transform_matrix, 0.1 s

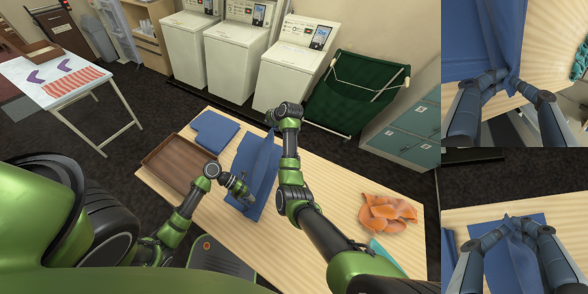R 757 -133 956, 35 -25 -90, -40 -91 9, 0, tips 0 -14 143, 12 1 145, -12 1 145. L 338 -61 897, -10 -52 -85, -24 -81 53, 0, tips 0 -2 143, 12 -18 146, -12 -19 145. Base. Head 14 54. Camera 115 7 1604, 56 15 -82, 25 -97 -1
right matrix: 0.845 -0.404 0.352 0.757 -0.333 -0.910 -0.245 -0.133 0.419 0.090 -0.903 0.956; gripper: 0.000; thumb: 0.000 -0.014 0.143; index: 0.012 0.001 0.145; middle: -0.012 0.001 0.145
left matrix: 0.966 -0.240 -0.100 0.338 -0.256 -0.813 -0.522 -0.061 0.044 0.530 -0.847 0.897; gripper: 0.000; thumb: 0.000 -0.002 0.143; index: 0.012 -0.018 0.146; middle: -0.012 -0.019 0.145
base: 0.000 0.000 0.000
head: 0.249 0.950

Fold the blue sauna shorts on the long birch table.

right matrix: 0.851 -0.410 0.329 0.746 -0.345 -0.907 -0.240 -0.163 0.397 0.090 -0.913 0.986; thumb: 0.000 0.005 0.135; index: 0.012 -0.013 0.138; middle: -0.012 -0.014 0.137
left matrix: 0.965 -0.251 -0.078 0.331 -0.253 -0.809 -0.531 -0.078 0.070 0.532 -0.844 0.913; thumb: 0.000 -0.017 0.133; index: 0.012 -0.002 0.141; middle: -0.012 -0.006 0.141
head: 0.251 0.950
